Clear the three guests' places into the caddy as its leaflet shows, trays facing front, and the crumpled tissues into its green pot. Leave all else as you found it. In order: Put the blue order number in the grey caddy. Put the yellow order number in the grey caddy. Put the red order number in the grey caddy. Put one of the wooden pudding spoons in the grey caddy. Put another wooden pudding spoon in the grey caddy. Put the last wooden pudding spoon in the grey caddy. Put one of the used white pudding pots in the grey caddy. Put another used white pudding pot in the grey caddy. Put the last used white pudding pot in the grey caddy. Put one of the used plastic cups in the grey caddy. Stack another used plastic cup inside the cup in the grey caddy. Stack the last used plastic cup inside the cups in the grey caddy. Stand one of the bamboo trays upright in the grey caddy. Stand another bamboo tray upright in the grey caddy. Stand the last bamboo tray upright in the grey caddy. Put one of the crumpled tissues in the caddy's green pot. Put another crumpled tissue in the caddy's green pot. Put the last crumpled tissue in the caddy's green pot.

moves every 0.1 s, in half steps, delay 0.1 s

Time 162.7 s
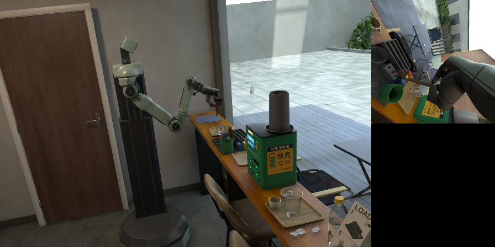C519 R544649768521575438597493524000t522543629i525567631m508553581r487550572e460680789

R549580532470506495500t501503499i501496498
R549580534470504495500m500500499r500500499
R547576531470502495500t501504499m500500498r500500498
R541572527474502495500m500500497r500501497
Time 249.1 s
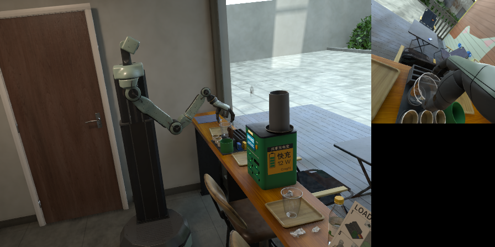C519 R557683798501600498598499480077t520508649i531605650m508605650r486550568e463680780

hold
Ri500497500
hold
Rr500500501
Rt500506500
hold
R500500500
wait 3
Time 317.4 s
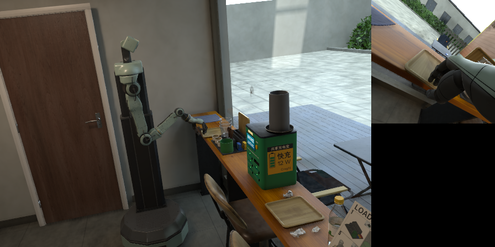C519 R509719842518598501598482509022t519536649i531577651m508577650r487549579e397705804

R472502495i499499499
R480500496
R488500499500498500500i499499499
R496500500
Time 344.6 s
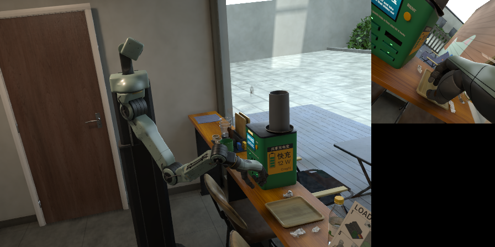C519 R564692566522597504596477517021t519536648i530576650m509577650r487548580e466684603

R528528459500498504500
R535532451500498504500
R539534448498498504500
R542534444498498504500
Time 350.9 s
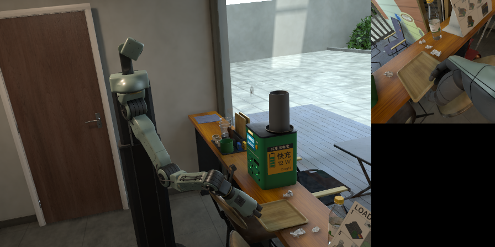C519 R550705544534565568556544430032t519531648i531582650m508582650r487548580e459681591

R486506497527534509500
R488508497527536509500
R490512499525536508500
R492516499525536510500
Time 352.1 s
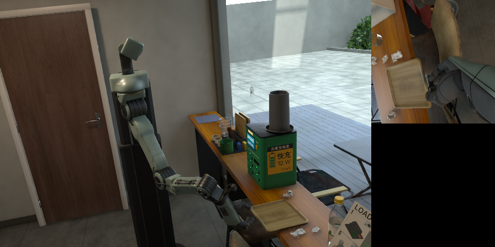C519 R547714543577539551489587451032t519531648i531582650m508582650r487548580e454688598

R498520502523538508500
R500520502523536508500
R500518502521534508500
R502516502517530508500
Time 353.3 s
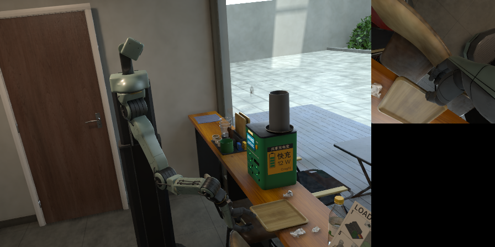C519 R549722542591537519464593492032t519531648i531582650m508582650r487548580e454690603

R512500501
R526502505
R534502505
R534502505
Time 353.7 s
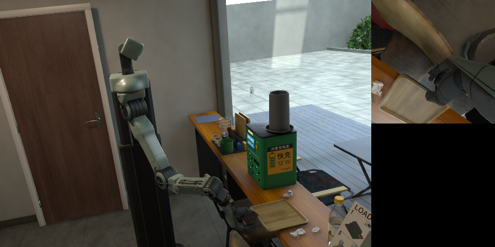C519 R554723543591537519464593492032t519531648i531582650m508582650r487548580e456689602

R530500505
R524502504
R518504502
R514504501
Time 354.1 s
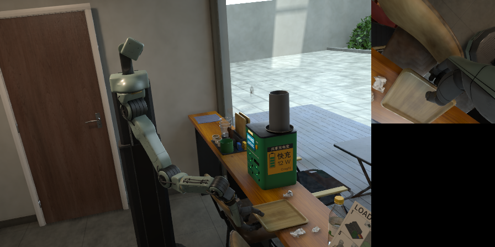C519 R560723544591537519464593492032t519531648i531582650m508582650r487548580e460687601

R508502501
hold
R500500502
hold
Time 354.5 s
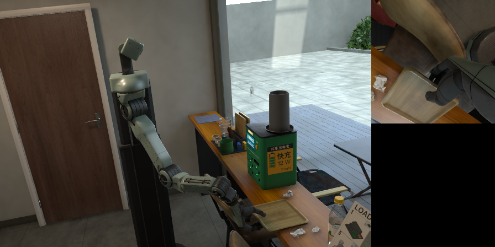C519 R561723544591537519464593492032t519531648i531582650m508582650r487548580e460686601

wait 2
Rt500503500i500496500m500496499
Rt500505500i500495500m500494499
Ri500494500
Rt500504500i500494500m500496500
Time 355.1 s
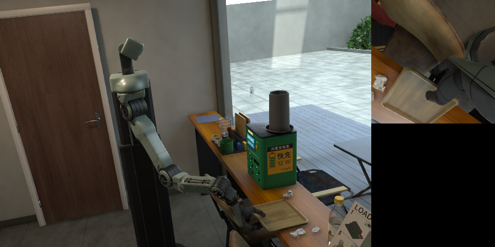C519 R561723544591537519464593492024t519534648i531578650m508577649r487548580e460686601

Rt500503500i500494500m500496500
Rt500503500i500494499m500496500
Rt500504500i500494500m500496500
Rt500504500i500495500m500496500
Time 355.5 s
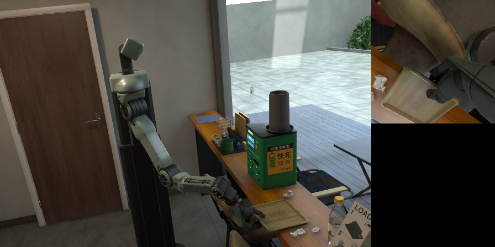C519 R561723544591537519464593492014t519538648i531570650m508572649r487548580e460686601

Rt500504500i500495500m500496500
Rt500504500i500500499m500496500
Rt500504500m500496500
Rt500499500i500501500m500498500
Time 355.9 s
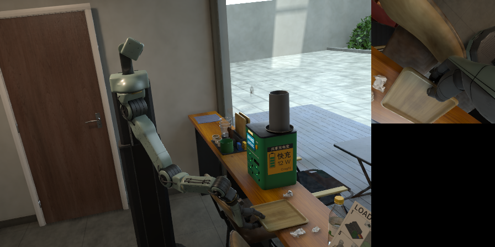C519 R561724544591537519464593492006t520543649i531568650m508568650r487548580e460686602

Rt501507498i499493499m500496498r500500499
Rt502517494i498489497m500492495r500500496
Rt503524491i497486495m499489494
Rr500500496
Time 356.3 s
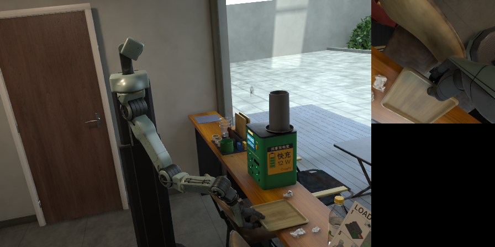C519 R561723544591537519464593492003t520544648i531566650m508567649r487549577e460686602

Rt502523491m499489495r500500497
Ri498487495r500500497
Rr500501497
Rr500501497
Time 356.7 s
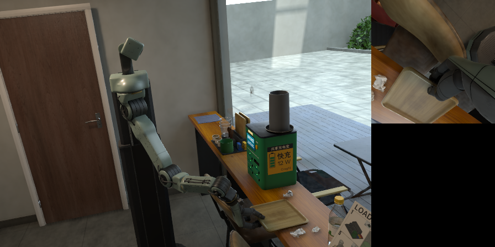C519 R561723544591537519464593492002t520545648i531566650m508566649r487549572e460686602

hold
R500490500r500501497
R500474500
R496460502498496500500
R489452507496492500500r500501498
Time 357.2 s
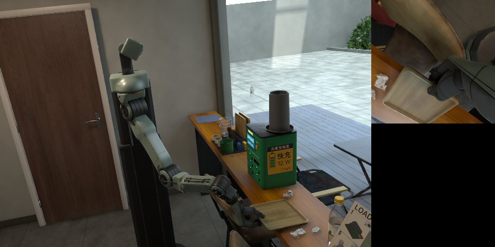C519 R560719545591537520464593491002t520545648i531566650m508566649r487550569e461686601

R479452512492486497500
R470460519488478495500
R463466525484472494500
R459466526483470492500
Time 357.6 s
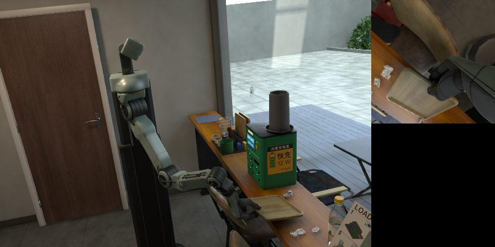C519 R555711548588538528467592480002t520545648i531566650m508566649r487551567e457688603

R453468528481466492500
R451468531481464490500
R450468535479462490500
R452468536479462490500
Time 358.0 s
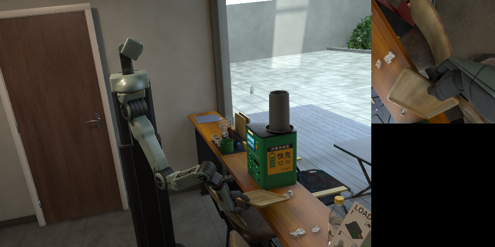C519 R543703556580540546481588456002t520545648i531566650m508566649r487551567e451692606

R458466538479462490500
R464466539477460490500
R474466540477460488500
R482466542477462488500
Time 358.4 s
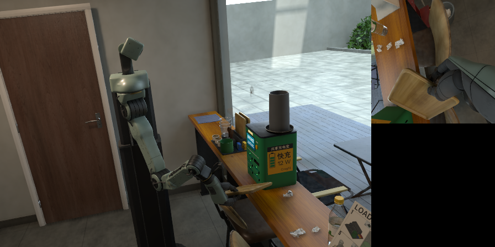C519 R534696566567544560503579438002t519545648i531565650m508566649r487551567e447695609

R488464543477464488500
R494462546477464488500
R500464546477464488500
R503464547477464488500
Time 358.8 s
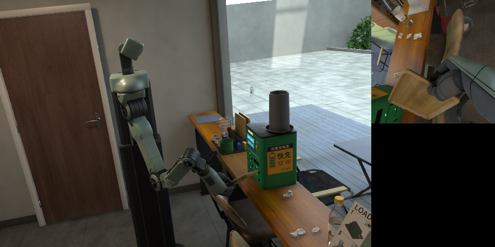C519 R532688576553552567528564428002t519545648i531565650m508566649r487551567e447696611

R509462547477464488500
R515460548477464488500
R521460550477466488500
R525460551475466486500
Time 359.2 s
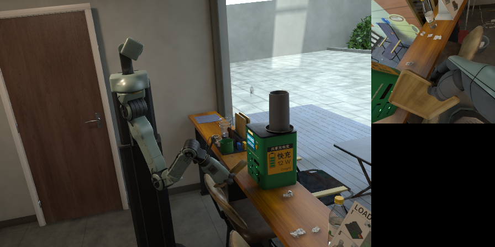C519 R535680587540561569552547429002t519545648i531565650m508566649r487551567e451695612

R527460553475466486500
R529460553475468486500t504523491i497487495m499490495
R529458553475468486500
R529458553475468486500
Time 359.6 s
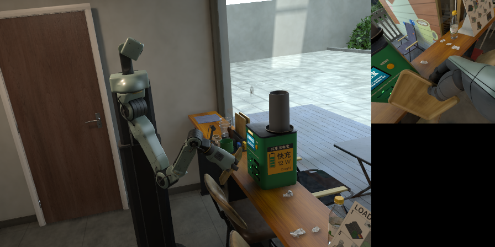C519 R540673597530570564571528436002t519545648i531565650m508567649r487551567e457693613

R529462551477470484500
R528464547479472484500
R522468542481474486500
R518472538483478488500
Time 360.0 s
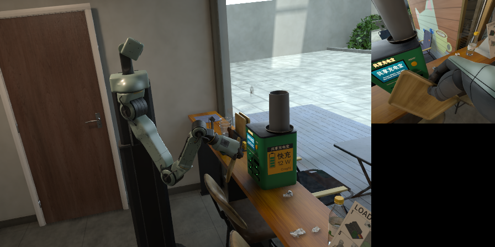C519 R547664609524579556588507453002t519545648i532565650m508567649r487551567e464690615

R515476530487484491500
R512482523489488493500
R508488517493492493500
R503494506498496496500
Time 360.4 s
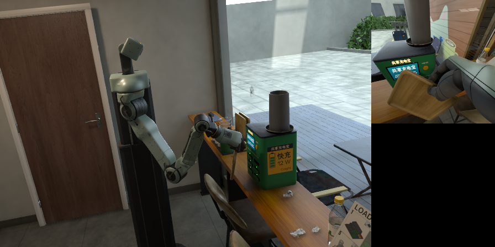C519 R550660615524583550592497462002t519545648i532565650m508567649r487551567e467689617

hold
hold
R498498500502500500500 B499500500
B493500500
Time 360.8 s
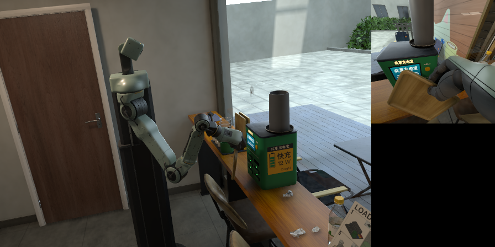C519 R550660615524583551593497462002t519545648i532565650m508567649r487551567e467689617

B483500500
Rt505523491i496487494 B474500500
B467500501
B460500501
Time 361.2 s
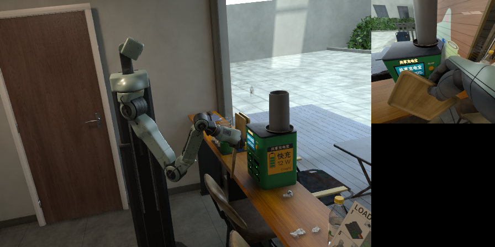C519 R548660623524583551593497462002t519545648i531565650m508567649r487551567e465689627

B453500501
B448500501
B444500501
B441500501
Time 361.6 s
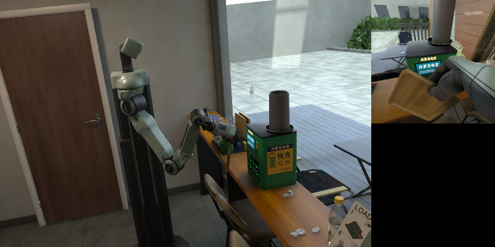C519 R544660648523583551593497463002t519545648i530565650m508567649r487551567e461689649

B440500501
R500498500 B440500501
B441500501
B444500501
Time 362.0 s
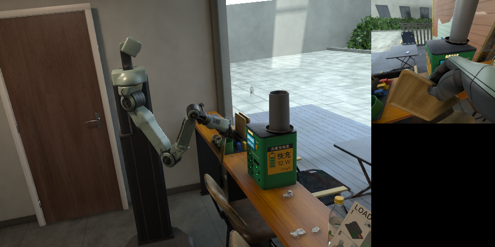C519 R540660675523583551593497463002t519545648i530565650m508567649r487551567e457689676

B447500501
B452500501
B458500501
B465500501
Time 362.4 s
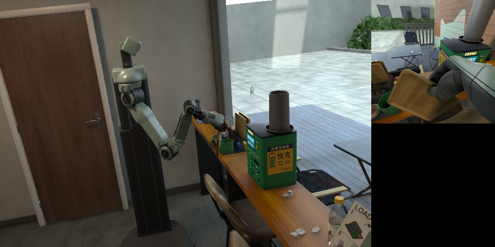C519 R536660695523583551593497463002t519545648i530565650m508567649r487551567e453689697

B472500501
B481500500
B490500500
hold
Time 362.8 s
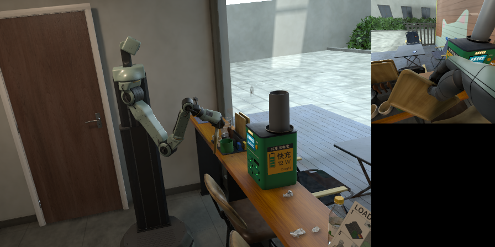C519 R534660706523583551593497463002t519545648i530565650m508567649r487551567e452689706

hold
hold
hold
hold
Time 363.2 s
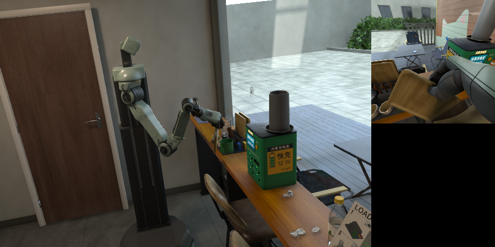C519 R534660706523583551593497463002t519545648i530565650m508567649r487551567e452689706

R508488517496498500500
R518480534492494497500
R527472551488492497500
R531466564487490495500
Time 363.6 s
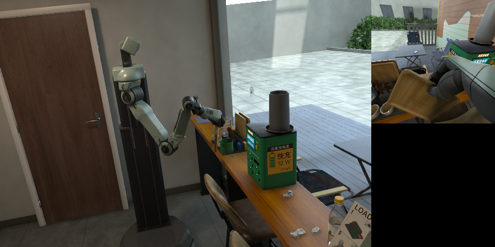C519 R538657712523585547594493467002t519545648i530565650m508567649r487551567e457687709

R536458574485486494500
R541452583483486494500
R546448592481486492500
R550446600477484491500
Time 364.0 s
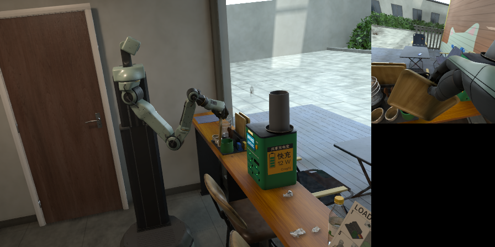C519 R547647730522590537597485479002t519545648i530565650m508567649r487551567e470680719

R549446604477482491500
R549448604477482491500
R547456602479484492500
R543464601479486492500
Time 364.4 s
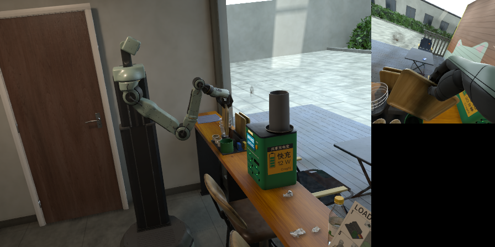C519 R559636753523594524597478495002t519545648i530565650m508567649r487551567e482669735

R538472597481486492500
R532476590483486492500
R528480579485488492500t506522492i497486494m499490496
R523484569487490493500
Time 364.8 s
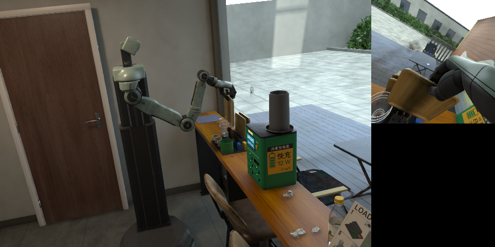C519 R566632771525596513596474508002t519545648i530565650m508567649r487551567e486662750

R520490558489492493500
R517496550490494495500
R512502540492496497500
R507508527494496497500
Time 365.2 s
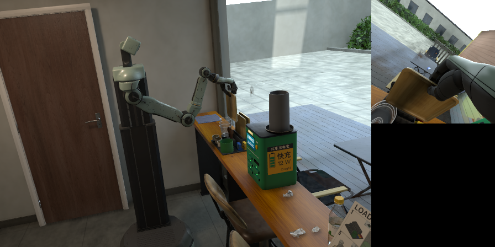C519 R571630784528596506595472516002t520545648i530565650m508566650r487551567e486658759

R503508512498498498500
hold
hold
hold
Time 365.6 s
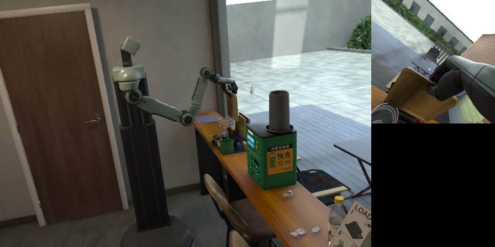C519 R571632785529596505594471517002t520545648i530565650m508566650r487551567e485659760

hold
hold
R498496500
hold
hold
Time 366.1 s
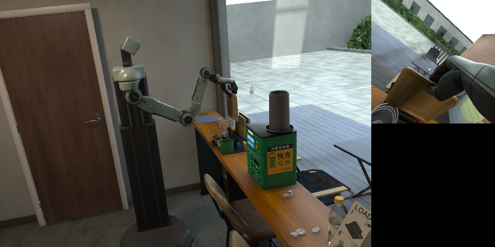C519 R571631786529596505594471517002t520545648i530565650m508566650r487551567e485659760

hold
R512508501502500498500
R522518502504502496500
R520534502t504522491
R512548501502500498500
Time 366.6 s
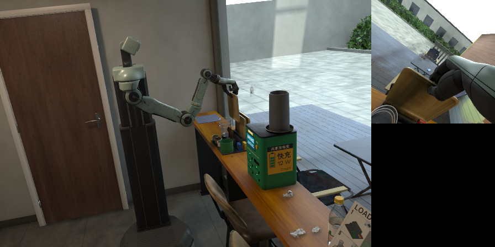C519 R575636786530595507594469516002t520545648i530565650m508566650r487551567e484662759

R504560500
R500566498
R498564498
R498558500
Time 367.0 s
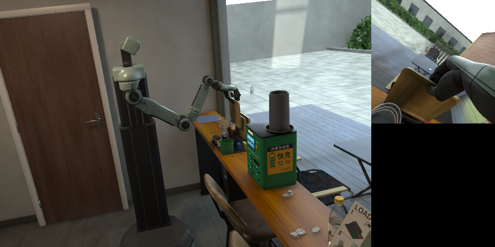C519 R576650786530595507594469516002t520545648i530565650m508566650r487551567e477670756

R498548500
R498542500
R498534500
R500524500
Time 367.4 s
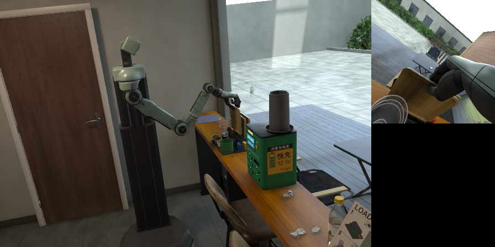C519 R575660786530595507594469516002t520545648i530565650m508566650r487551567e472676755

R500512500
hold
hold
hold
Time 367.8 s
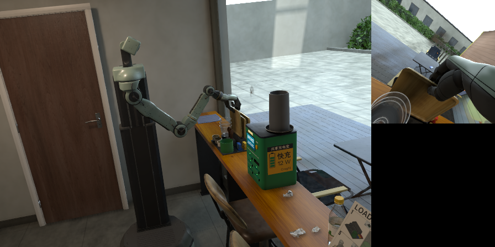C519 R576662786531595507594469516002t520545648i530565650m508566650r487551567e471677754

R500498500
R502498500
R502500498
R500504498
R498506500
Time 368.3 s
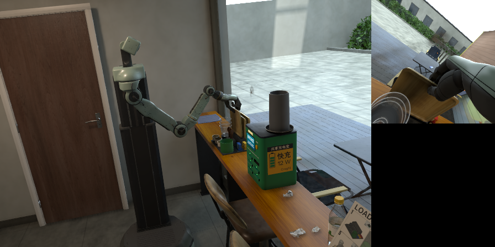C519 R576663786530595507594469516002t520545648i530565650m508566650r487551567e471677754

R496506500
R494504499
R492500499
R494498499
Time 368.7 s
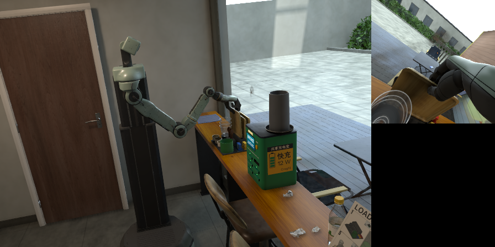C519 R575664786531595507594469516002t520545648i530565650m508566650r487551567e470678754

R496500500
R498504500
R500506500t503521492
hold
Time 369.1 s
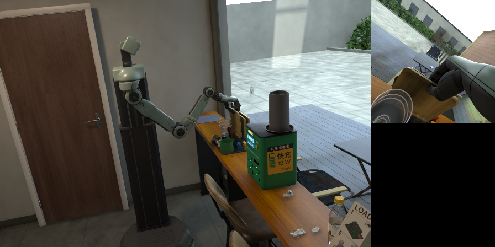C519 R575665786531595507594469516002t519545648i530565650m508566650r487551567e470679754

hold
hold
R500510500
R504520500
R502526498
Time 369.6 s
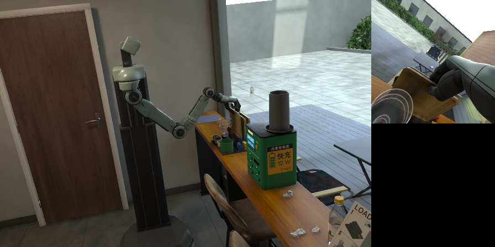C519 R575667786530595507594469516002t519545648i530565650m508566650r487551567e469679754

R500524498
R498526500
R498524500
R498524500
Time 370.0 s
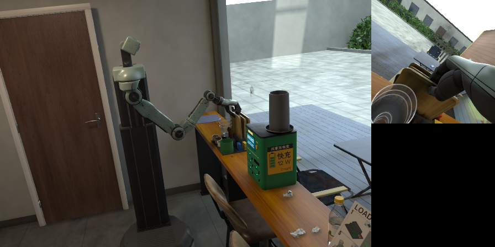C519 R576673786530595507594469516002t519545648i530565650m508566650r487551567e466682753

R500524500
R500514500
hold
hold
